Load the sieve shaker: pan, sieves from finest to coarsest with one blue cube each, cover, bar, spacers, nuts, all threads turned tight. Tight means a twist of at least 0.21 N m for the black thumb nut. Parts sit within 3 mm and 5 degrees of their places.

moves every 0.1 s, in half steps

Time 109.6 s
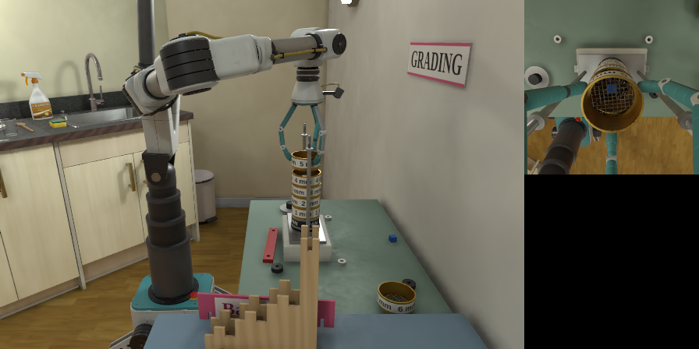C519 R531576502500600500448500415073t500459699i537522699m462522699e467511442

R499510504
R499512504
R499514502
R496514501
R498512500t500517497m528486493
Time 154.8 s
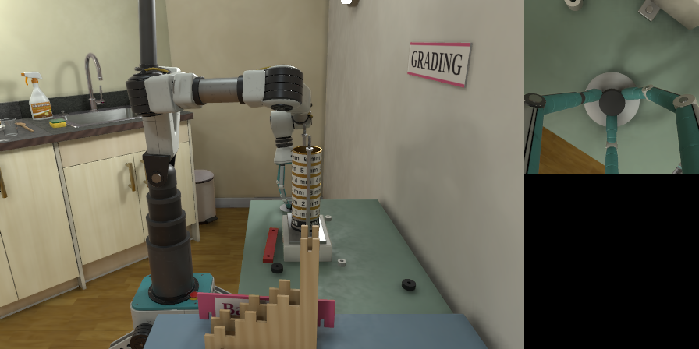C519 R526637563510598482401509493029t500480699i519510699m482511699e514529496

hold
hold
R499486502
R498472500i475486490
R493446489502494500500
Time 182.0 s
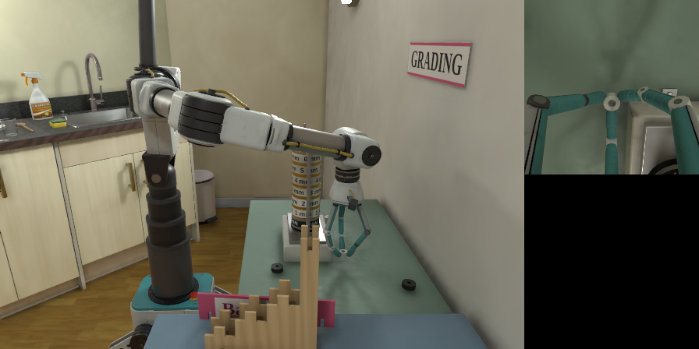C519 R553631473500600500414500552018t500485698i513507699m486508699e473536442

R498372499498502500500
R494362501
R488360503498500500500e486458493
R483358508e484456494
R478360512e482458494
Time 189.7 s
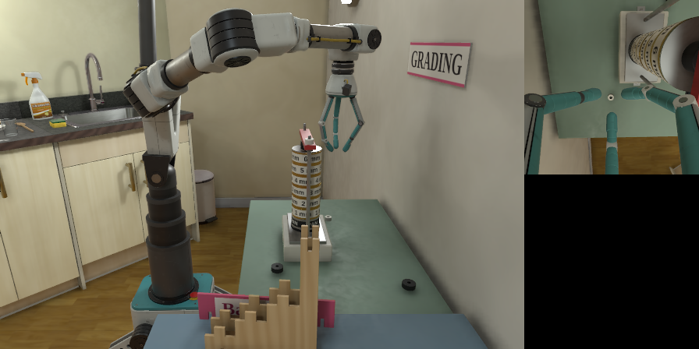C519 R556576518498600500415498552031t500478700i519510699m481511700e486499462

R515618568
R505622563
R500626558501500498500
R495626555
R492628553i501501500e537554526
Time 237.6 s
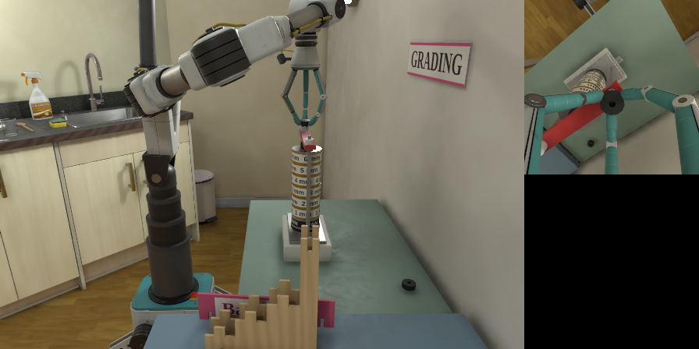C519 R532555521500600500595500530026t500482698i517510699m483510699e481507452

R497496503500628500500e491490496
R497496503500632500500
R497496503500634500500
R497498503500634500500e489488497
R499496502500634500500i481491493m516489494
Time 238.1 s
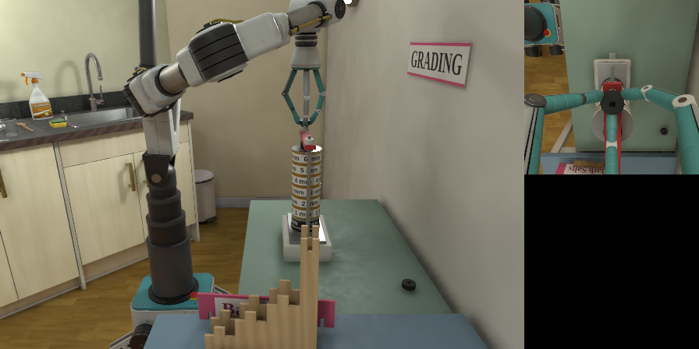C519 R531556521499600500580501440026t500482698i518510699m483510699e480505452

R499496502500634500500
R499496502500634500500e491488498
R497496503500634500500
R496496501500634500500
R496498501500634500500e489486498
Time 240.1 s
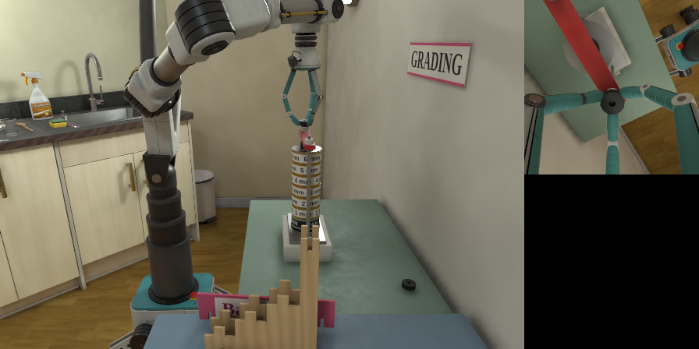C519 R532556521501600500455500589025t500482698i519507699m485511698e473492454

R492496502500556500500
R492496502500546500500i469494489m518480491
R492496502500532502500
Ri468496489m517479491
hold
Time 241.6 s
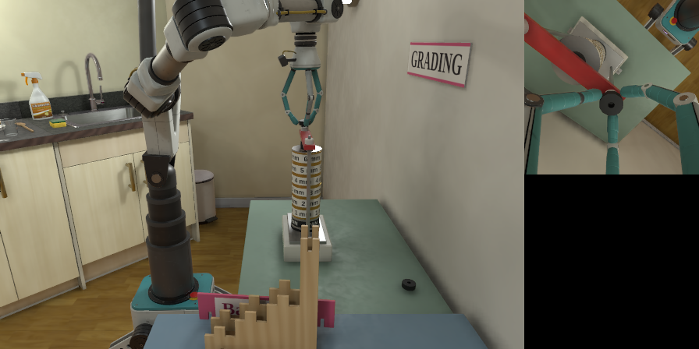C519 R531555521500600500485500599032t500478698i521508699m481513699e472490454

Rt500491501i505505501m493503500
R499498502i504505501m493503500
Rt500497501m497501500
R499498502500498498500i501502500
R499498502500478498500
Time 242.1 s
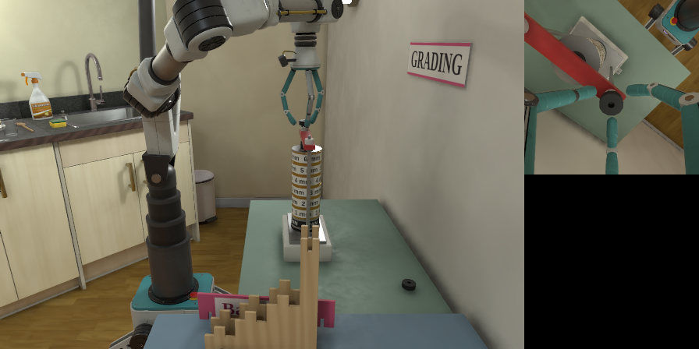C519 R531556521500600500484500599047t500471699i526514700m474516699e472490455

R499498502500452500500i500501500
R499498502500416500500t500499500e505514495
R499498502500388500500
R497496503500372498500
R496498501498364499500
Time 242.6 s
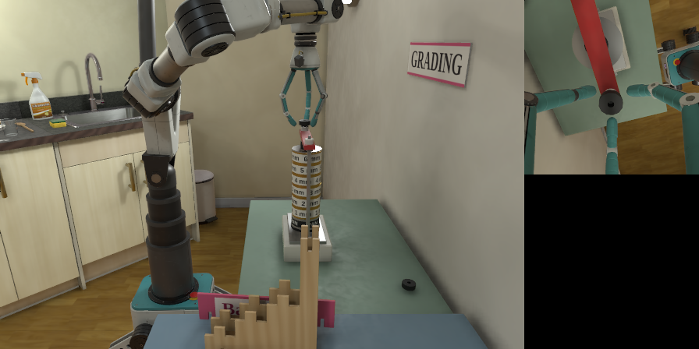C519 R531556521500600500425500566047t500470699i526515700m474515699e474493454

R499498502498362499500e506522492
R499498502498360500500
R499496502500360500500
R499496502500362500500e506522492
R498498500500362500500
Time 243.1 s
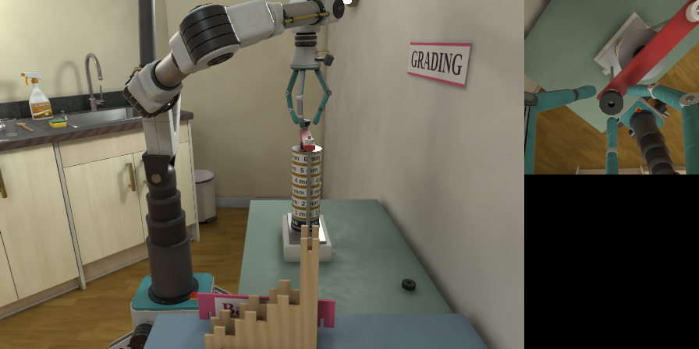C519 R532556521500600500404500471047t500470699i526515700m474515699e476497453

R497498503500362500500
R497498503500360500500e505520495
R499498502500364500500
R499496502500384500500
R499496502500410500500
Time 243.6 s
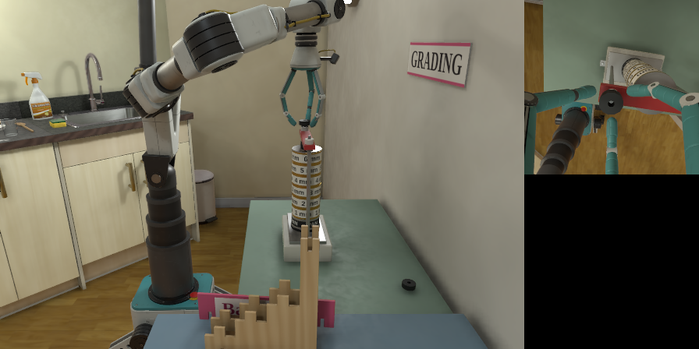C519 R532556521500600500468500405047t500470699i526515700m474515699e478501453

R499496502500444498500
hold
R497498503
R497498503500498500500t500502500i497499500m502498500
Rt500508500i492496500m506496500
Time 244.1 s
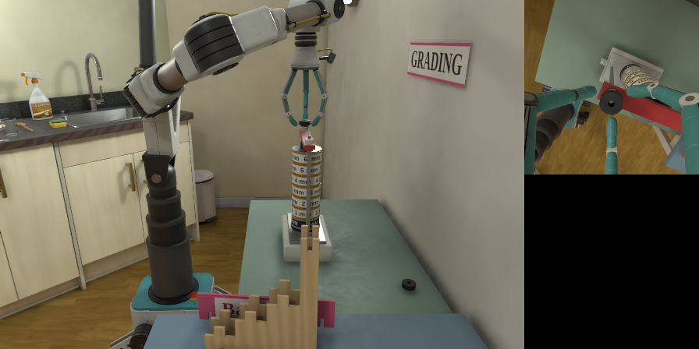C519 R532555521500600500485500401044t500471699i524514700m476514699e478502452

Rt500512500i489494500m510494500
Rt500512500i489494500m510494500
Rt500505500i499500500m504498500
Rt500504499i494496498m503498499
Rt500512495i484490493m514492494
Rt500516494i478486491m520488492
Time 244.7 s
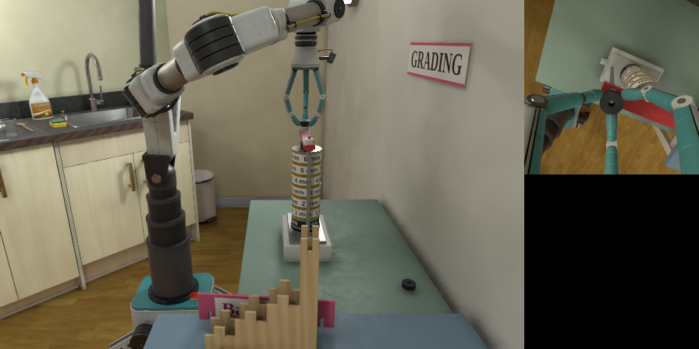C519 R532555521500600500485500401026t500481699i517510700m483510699e478502452

Rm519489493
Ri480487492m518489493
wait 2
R497496503500522500500
R497496503500548500500e493492498
R497496503500582500500
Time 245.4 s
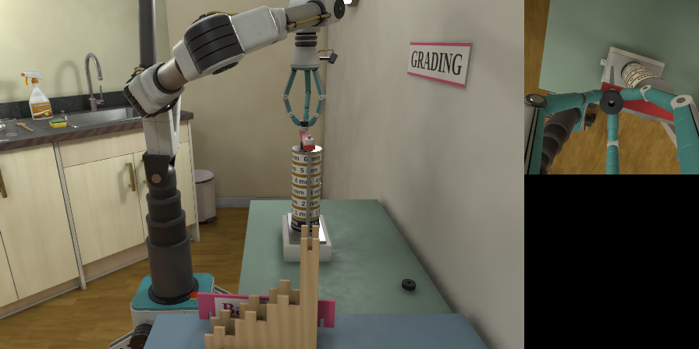C519 R532556521500600500469500405025t500481699i518508699m486511699e478501452

R499496502500608500500t500516495i478488492m517486493
R500498502500626500500t500519494i473489490m517483492e489486498
R502498500500634500500t500521493i467491488m516478491
R501498498500636500500t500522492i464495487m513473490
R501498498500636500500i462497487m510470490
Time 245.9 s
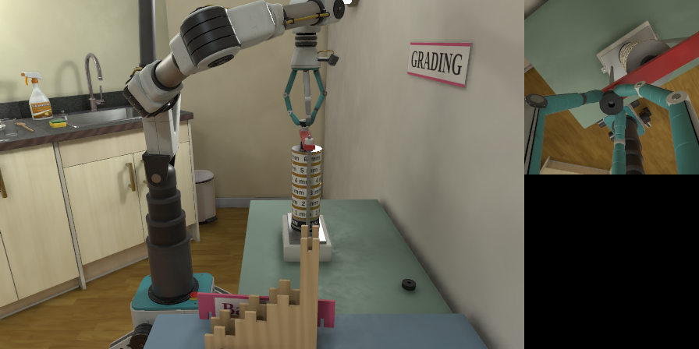C519 R532556521500600501406500465023t500482698i516498698m494518698e476498453

R497496503500630500500i467503489m509465490e490484500
R495496505500622500500t501521493i470509491m507462489
R494494510500612500500t501522492i474514493m506461490
R495492514500604500500t501520492i478517494
R495492514500594500500t500517494i481501493m509474493e493484504
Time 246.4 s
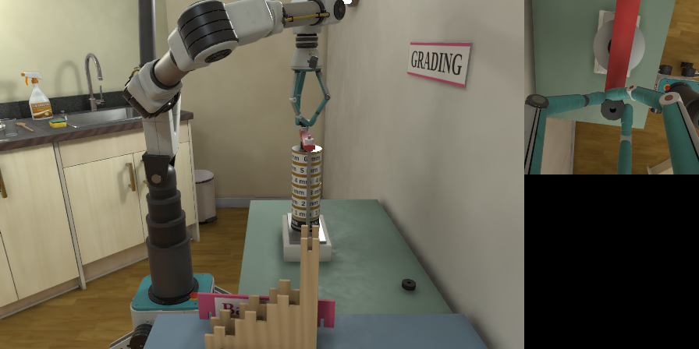C519 R532556519500600500411500547019t500487697i508492695m506522694e475495453

R493490512500584500500
R493490512500574500500
R492490510500562500500
R497490511500550500500t500521494i480505494m501475495
R497490513500538500500t500519494i482506495m498477497
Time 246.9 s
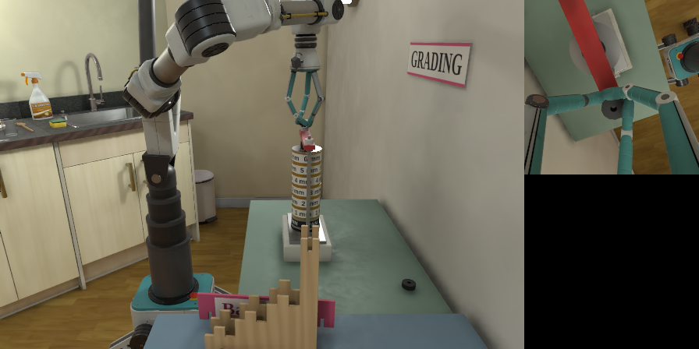C519 R532557520501600499443501582021t500486698i507487694m514517691e474492454

R497490511500524500500t500518495i484507496m494479499
Rt500514497i488509499m489481502
Rt500511498i492512501m485484504
Rt500508499i495514502m482486505
R499492513502500501500t500507499i497515502m480487505
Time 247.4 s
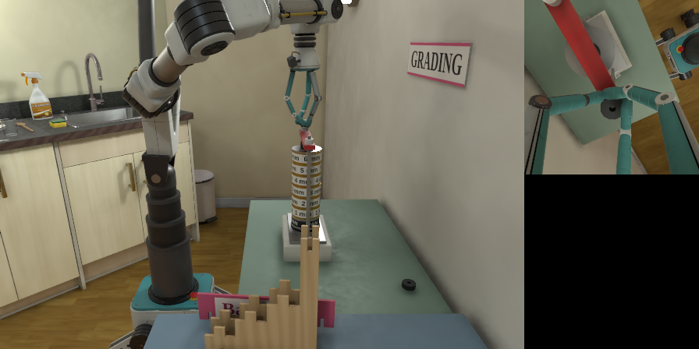C519 R531556520500600499450501586020t500485700i507488695m512515693e474492454

Rt500506499i498515503m480489505
Rt500505499i500516503m480490505
R503494512t500505499i500516503m479490505
Rt500503498i505509502m482498504
Rt500496499i510512503m477502505
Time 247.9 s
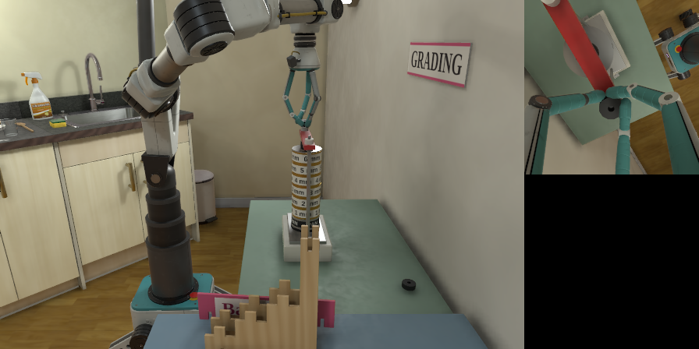C519 R531556520500600500449500586020t500483700i512493697m510515693e474492454

Rt500489499i516515502m471506505
Rt500488500i515514502m469507507
Rt500491500i507513500m465507507
Ri501509500m477496502
Rt500499500m492494500
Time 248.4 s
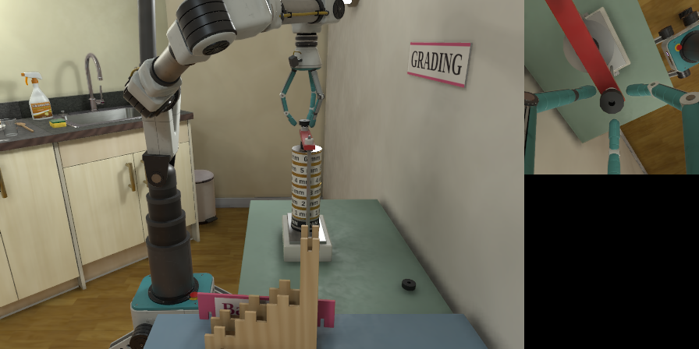C519 R532556521500600500450500586050t500470699i526514699m471518700e474492455

Rm500495500
Rm504498500
hold
hold
R497486503
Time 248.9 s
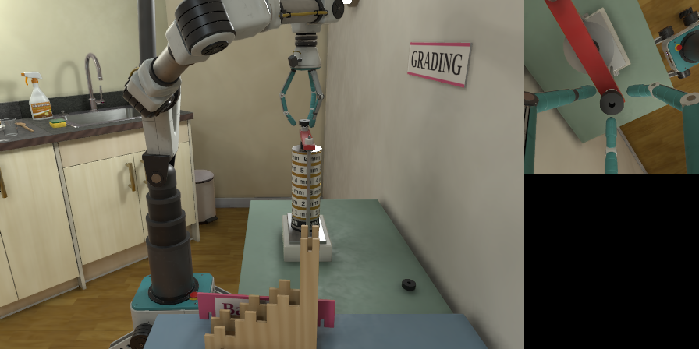C519 R532556521500600500449500586047t500470700i526515699m474515700e474492454

R497474503
R500458500500498498500
R503454495500494500500
R514462482500482500500e496494501
R526478471500470500500t500502500i498499500m502499500
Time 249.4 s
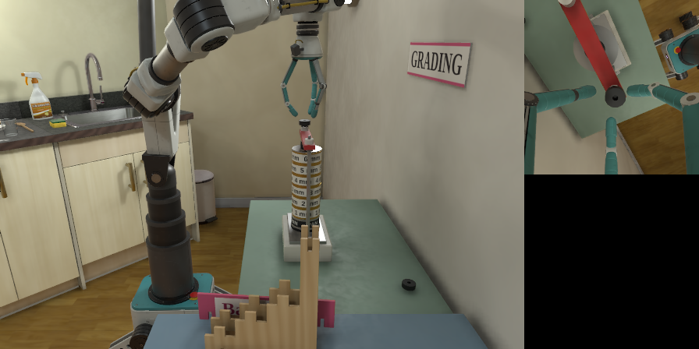C519 R533548519500600500444500583047t500470700i526515699m474514700e473490455

R536496460500460500500t500505499i494497499m507497499
R539510456500454500500t500502500i499499500m502500500
R539520456500452500500
R537528456498452499500i502501501
R535532458498452499500
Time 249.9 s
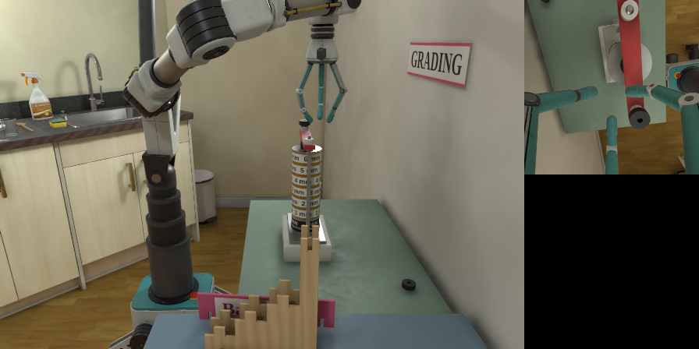C519 R542552509500600500420500560043t500472699i524514699m476514699e474494453

R533538459500452498500
R532540461500452498500
R529544460500452498500
R530544462500452498500e502526489
R527546460500452500500e502522491
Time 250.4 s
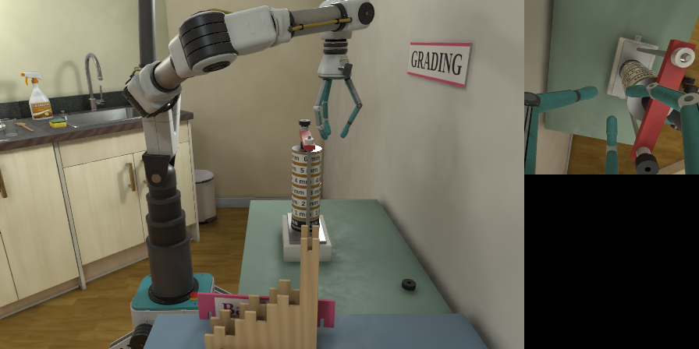C519 R549561501500600501404500529043t500472699i524514700m476514699e475500451

R527548460500452500500e506528492
R528548462500450500500e506528492
R528548462500450498500
R528548462500452498500
R526548463500452498500
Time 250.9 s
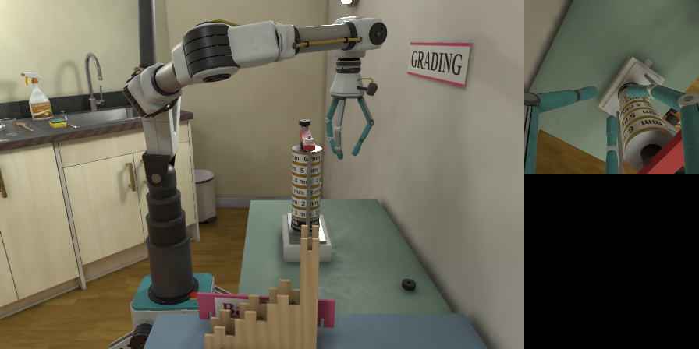C519 R555572492500600501400500493043t500472699i524514700m476514699e476505450

R525550461498452499500
R525550461498452499500
R526548463500452498500
R525550461500452500500
R528550462500452500500
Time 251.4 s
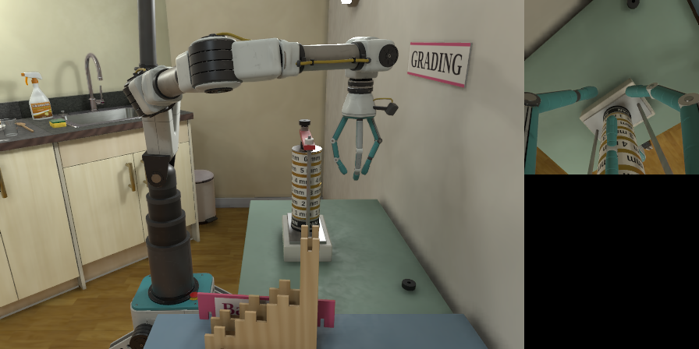C519 R561583483500600501409500459043t500472699i524514700m476514699e478511449

R528550462500452498500
R526548463500452498500
R526548463500450498500
R525550461500450498500
R526550463500452500500
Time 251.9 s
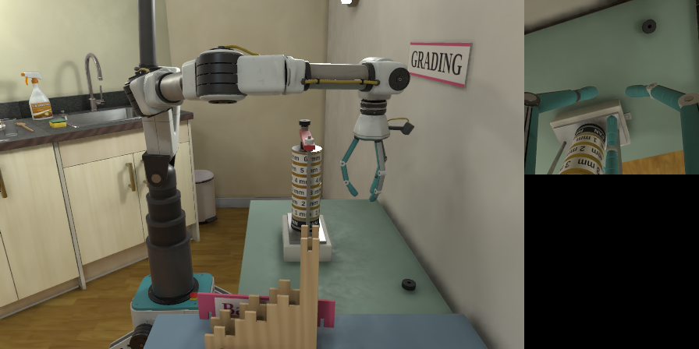C519 R568594475500600501429500429043t500472699i524514700m476514699e481517450

R525550461500452498500
R523550461498452499500
R525550461498452499500e520522514
R526548463500452500500
R526548463500452500500
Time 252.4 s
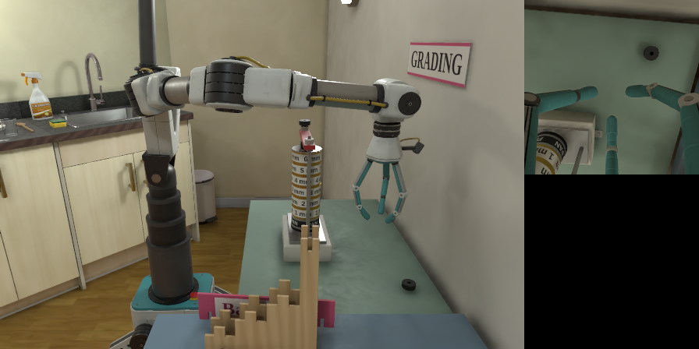C519 R573605466499600501458500409043t500472699i524514700m476514699e485522452

R526550463500452498500
R526550463500450498500
R526550463500450498500
R526550463500452498500
R524550463500452498500
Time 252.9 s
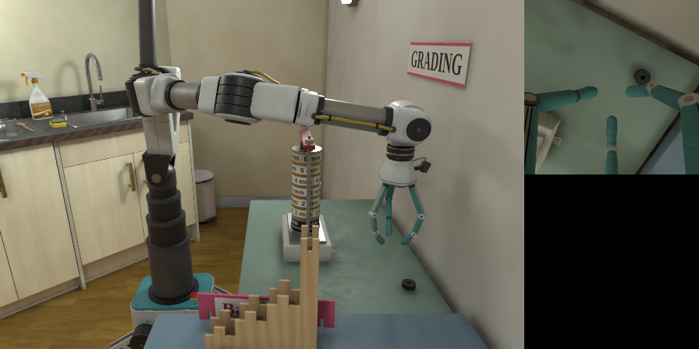C519 R580617458500600501492501400043t500472699i524514700m476514699e490529456

R523550461498452499500
R526548463498450499500
R526548463498452500500
R522546466500454500500
R519540469500460500500
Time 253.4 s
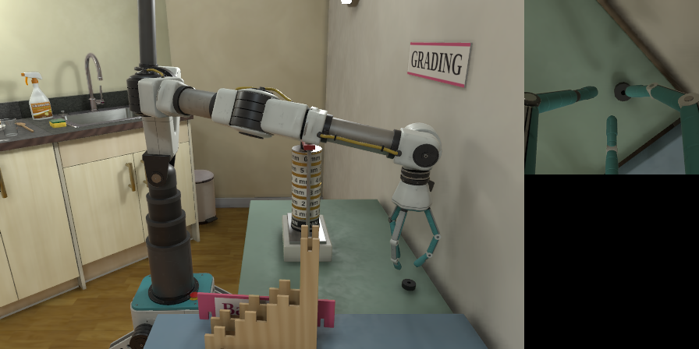C519 R585628449499600501527501404043t500472699i524514700m476514699e497538464

R515532476500466498500
R510522483500474498500
R502512491
hold
hold
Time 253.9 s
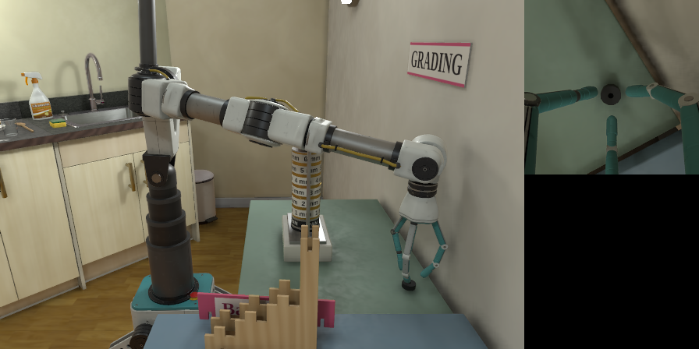C519 R588632446500600501540501409043t500472699i524514700m476514699e503546473

R493496504
hold
hold
hold
R489502507498500499500
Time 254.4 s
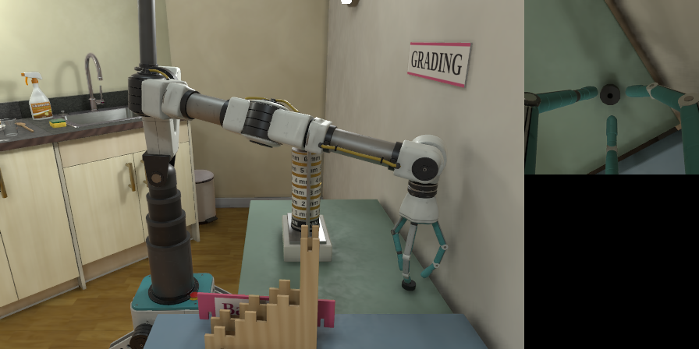C519 R588632446500600501540501409043t500472699i524514700m476514699e503546474

R490510509
R487524507
R489534505
R491534506
R493524506
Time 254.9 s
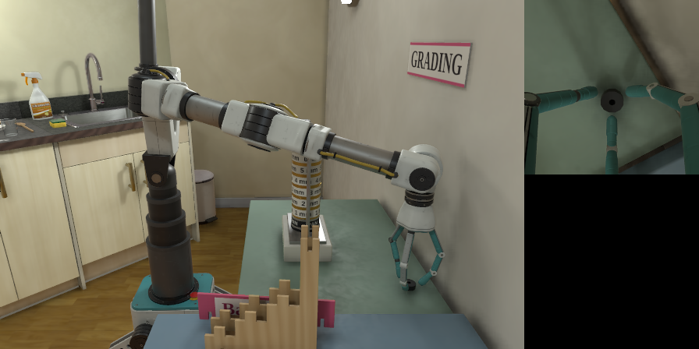C519 R588639446500600500540500409043t500472699i524514700m476514699e502548473

R491512504
hold
hold
Rt500503500i497499500m502498500
Rt500508500i492496500m507496500
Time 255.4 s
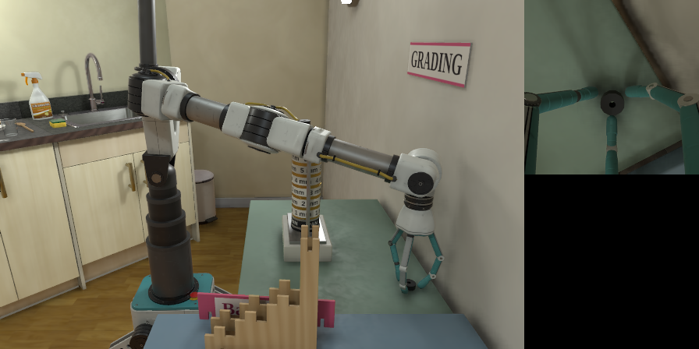C519 R588640446500600500540500409039t500474699i523513700m477513699e503550474

Rt500512500i489494500m510494500
Rt500501500i498499500m502499500
Rt500505498i493496497m507496497
Rt500511496i485491494m515491494
Rt500516495i479488492m520488492
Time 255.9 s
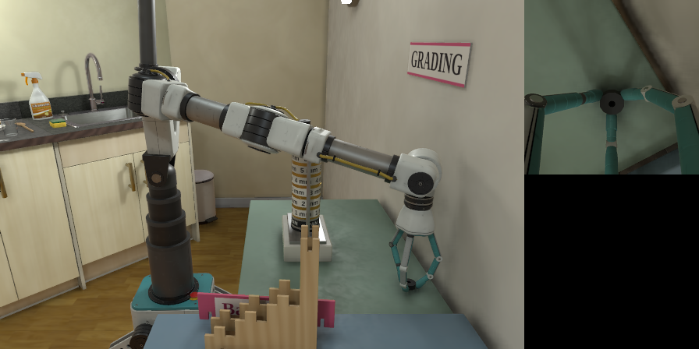C519 R588640446500600500540500409026t500481699i517510699m483509699e503550474

Rt500515495m519489493
Rm519490493
hold
Rt500513496i480488492
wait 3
R493484504
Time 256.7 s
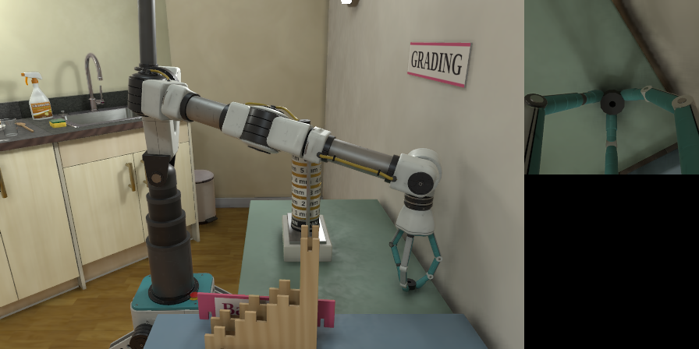C519 R588640446500600500540500409025t500482698i517510699m484509699e503550474

R491470506
R482446511498496500500
R467424516500494500500
R446404523500488500500
R433390531500486500500m520491493
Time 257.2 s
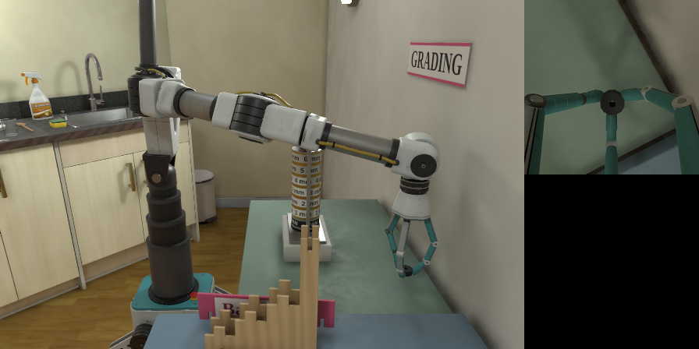C519 R584630448500600499543499410025t500482698i517510699m484509699e496539462

R427384536500482500500
R425382539500482500500e429430435
R425382539500482502500
R427382538502482501500
R427380538502482501500
